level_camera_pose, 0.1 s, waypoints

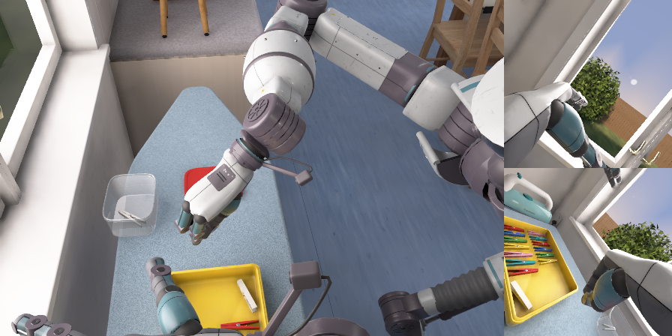R -92 668 491, -29 96 1, -72 -21 -66, 0, tips 21 48 153, 25 68 156, 9 54 90. L -158 426 227, -68 26 69, 73 22 64, 119, tips 21 14 152, 30 -130 154, 6 -130 154. Camera 1671, 1 71 71, 100 -1 0
R477667373471596501428479434000t500500500i500500500m500500500 L460607307432526569573522564119t500500500i500500500m500500500

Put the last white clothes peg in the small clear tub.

R481670367476597501425482437044t500459500i497539500m500500502
